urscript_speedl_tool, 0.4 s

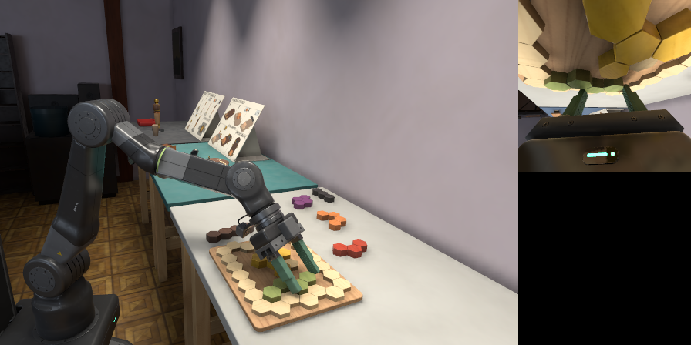R 101 388 572, 55 73 -40, 59 0 81, 66. Camera 1245, 1 29 96, 100 -3 0

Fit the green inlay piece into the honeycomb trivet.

speedl(in_tool([-0.001, -0.001, -0.002, -0.01, 0.00, -0.01]), a=5)
rq_move(79)
